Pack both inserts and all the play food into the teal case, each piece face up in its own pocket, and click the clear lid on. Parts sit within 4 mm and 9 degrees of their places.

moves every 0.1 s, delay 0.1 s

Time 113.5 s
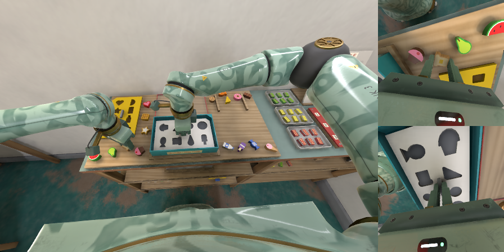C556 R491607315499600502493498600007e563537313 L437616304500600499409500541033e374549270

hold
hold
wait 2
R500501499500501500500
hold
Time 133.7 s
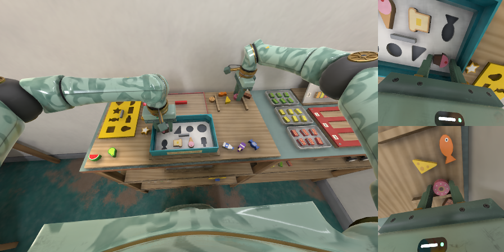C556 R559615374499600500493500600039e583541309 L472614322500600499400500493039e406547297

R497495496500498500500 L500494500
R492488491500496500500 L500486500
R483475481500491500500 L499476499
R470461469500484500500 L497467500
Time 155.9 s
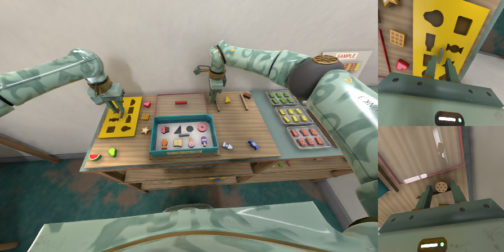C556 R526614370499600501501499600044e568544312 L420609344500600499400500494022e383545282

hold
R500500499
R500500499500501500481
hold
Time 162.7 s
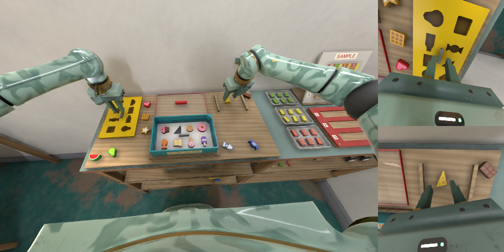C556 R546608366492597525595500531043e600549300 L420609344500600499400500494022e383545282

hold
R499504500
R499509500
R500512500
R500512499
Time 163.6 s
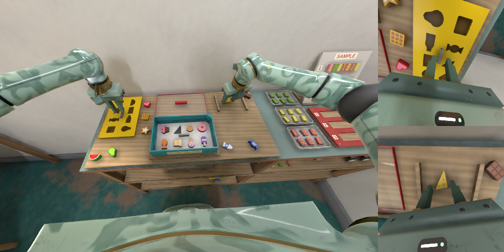C556 R546614366492597525595500531043e599552300 L420609344500600499400500494022e383545282

hold
R500500500500500500481
hold
hold
hold
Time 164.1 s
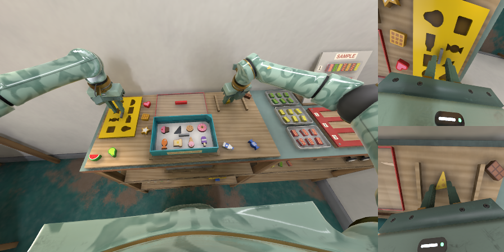C556 R546615366492597525595500531028e599552300 L420609344500600499400500494022e383545282

hold
R500499499500500500495
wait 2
R494492495500501500500
R486482489500502500500
R473466479500503500500
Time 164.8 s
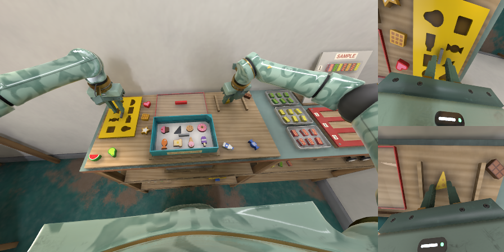C556 R544613365492597525595500530028e599552300 L420609344500600499400500494022e383545282

R461456471500505500500
R452456463499506500500
R447464460499506500500
R445478459499506500500
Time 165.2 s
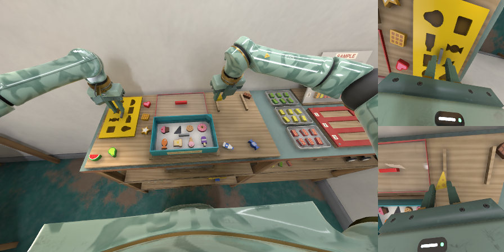C556 R528596352494597525597500523028e596545303 L420609344500600499400500494022e383545282

R445491459500506500500
R446499458500506500500
R447504458500506500500
R448514459500506501500
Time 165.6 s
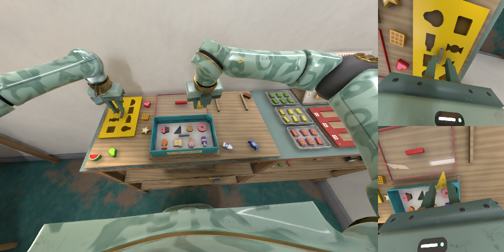C556 R505593335496597526599500514028e581542309 L420609344500600499400500494022e383545282

R451524463500505501500e452510507
R462531471500504500500e459509503
R475532480500503500500e471508501
R487526489e485508499
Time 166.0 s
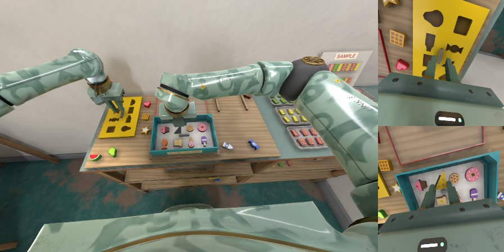C556 R487603321498597526600500507028e562545312 L420609344500600499400500494022e384545282

R496518495e495505499
Re500501500
R501502499
hold
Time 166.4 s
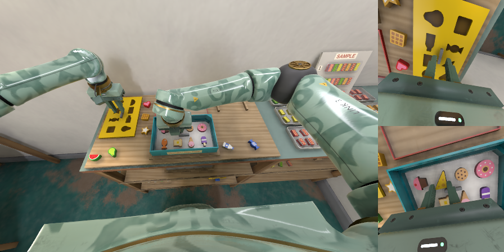C556 R485610319498597526600501506028e557547312 L420609344500600499400500494022e383545282

hold
hold
R500501500
R500503500
R500504499
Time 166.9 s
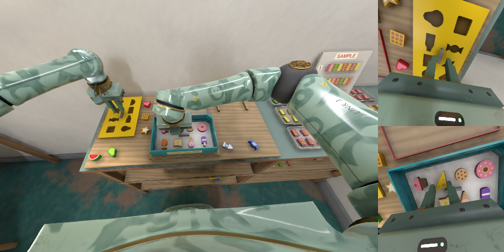C556 R485610319498597526600501506028e558547312 L420608344500600499400500494022e383545282

R500504499
R500504500
R500503500
R500503500
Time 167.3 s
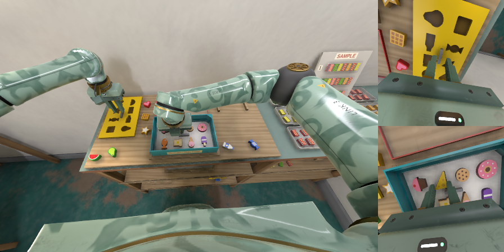C556 R485612319498597526600501506028e557548312 L420608344500600499400500494022e383545282

R500503500
R500503500
hold
hold
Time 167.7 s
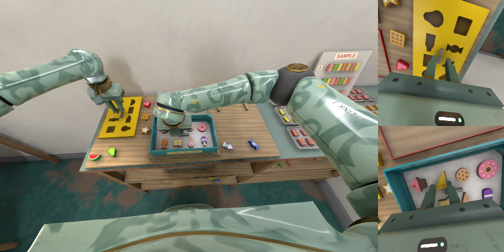C556 R485612320498597526600501506028e557549312 L420608344500600499400500494022e383545282

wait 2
R501501500499500500510
R501501500499500500505
hold
R500499499
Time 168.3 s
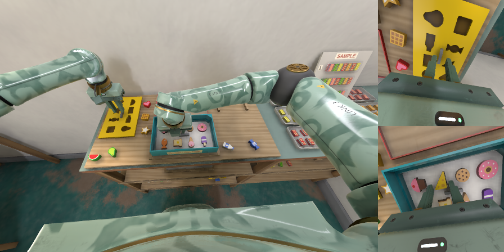C556 R485612320498597525600501506034e558549312 L420609344500600499400500494022e383545282

R500498499
R500494499
R500490500
R502490504
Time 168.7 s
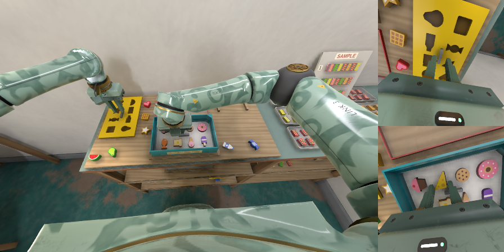C556 R485612319498597525600501506033e558548312 L420608344500600499400500494022e383545282

R503493507
R503497507
R502499505
R501499503
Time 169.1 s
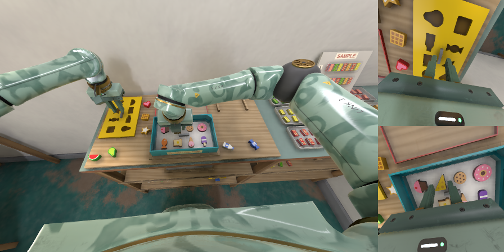C556 R486609322498597525600501507033e559547312 L420608344500600499400500494022e383545282

R501499501
hold
R501500499500500500467
hold
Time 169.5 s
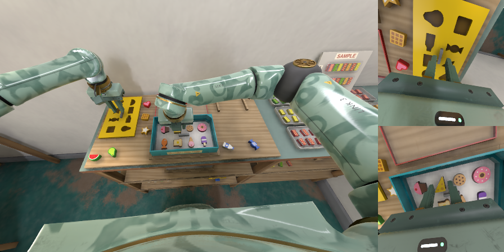C556 R486609323498597525600501506033e559546312 L420608344500600499400500494022e383545282

hold
hold
R500500500
R500502500
R500504499
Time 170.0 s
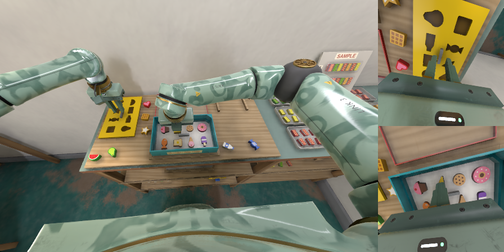C556 R486609323498597525600501506000e559546312 L420608344500600499400500494022e383545282

R500506499
R500506499
R500505500
R500505500
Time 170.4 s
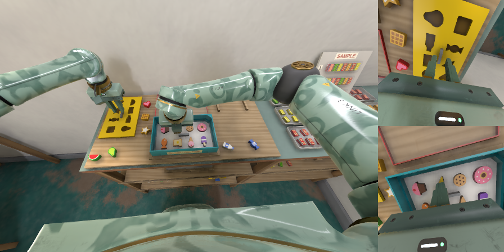C556 R486611323498597525600501506000e559548312 L420608344500600499400500494022e383545282

R500505500
hold
hold
hold
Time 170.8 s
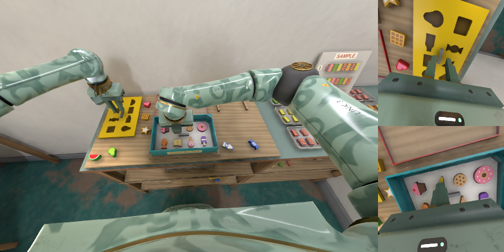C556 R486611323498597525600501506000e559548312 L420608344500600500400500494022e383545282

R500501500
R501496501500501500500
R506489503499504500500
R514482507498509500500
R527477514496518500500
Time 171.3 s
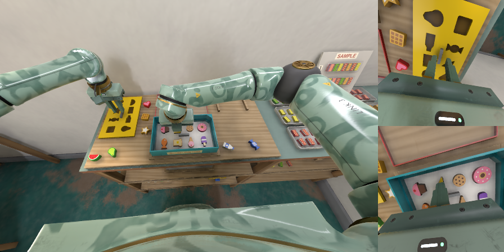C556 R487609323498597525600501504000e560547312 L420608344500600499400500494022e383545281

R539474521495527501500
R548482526493533501500
R551492529493536502530
R552498529493538503500
